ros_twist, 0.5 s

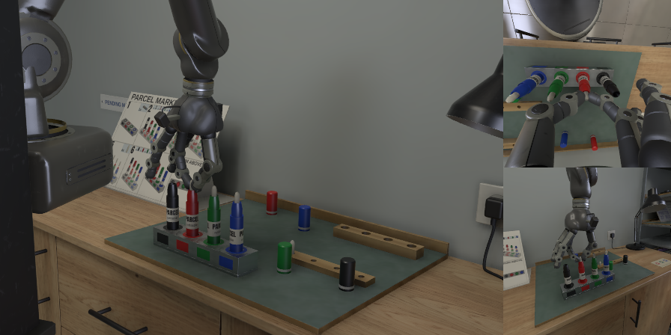R 457 -89 168, 6 9 -99, 42 90 11, 2, tips 0 -15 173, 30 94 176, 0 10 177, -30 97 176. Base. Camera -653 -564 480, 93 29 -23, 31 -95 2

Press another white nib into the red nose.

twist: {linear: {x: 0.000, y: 0.001, z: 0.032}, angular: {x: 0.00, y: 0.00, z: 0.00}}
gripper: {position: 0.011}
thumb: {thumb_x: 0.000, thumb_y: -0.066, thumb_z: 0.029}
index: {index_x: 0.000, index_y: 0.000, index_z: 0.000}
middle: {middle_x: 0.000, middle_y: 0.096, middle_z: 0.056}
ring: {ring_x: 0.000, ring_y: 0.002, ring_z: 0.000}
cmd_vel: {linear: {x: 0.000, y: 0.000}, angular: {z: 0.000}}
